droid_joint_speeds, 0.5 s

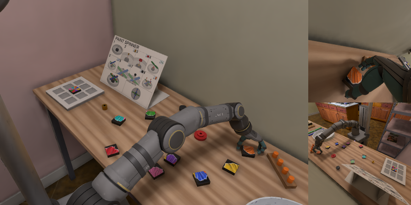R joints -14 63 -17 45 -17 50 61, 696 3 864, 0 0 -100, 73 -68 0, 68, tips 13 -1 105, 18 80 105, 3 80 105. Torso joints 499. Base. Camera 24 -311 1556, 44 67 -60, 85 -53 2

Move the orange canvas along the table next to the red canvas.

[0.00, 0.01, 0.00, 0.00, 0.00, -0.01, 0.01, 0.23, 0.000, 0.010, 0.000, 0.000, -0.012, 0.000, 0.000, -0.012, 0.000, 0.000, 0.000, 0.000, 0.000]
